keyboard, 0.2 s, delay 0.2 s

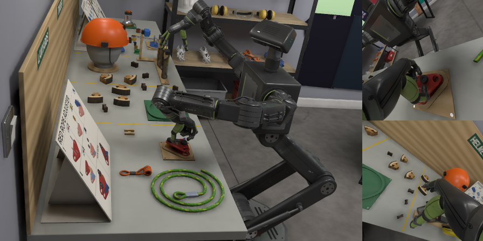R 39 579 1966, 0 100 -1, -100 0 -8, 96, tips 15 -12 123, 21 106 124, 4 106 125, -13 107 122, -28 104 102. L 101 770 1385, 0 100 1, -82 0 -57, 18, tips 17 -24 107, 17 -70 108, 6 -44 73, -10 -41 64, -22 -39 58. Base. Camera 1659, 5 44 90, 99 -12 0

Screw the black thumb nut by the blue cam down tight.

L> s2 q23 l1 x1
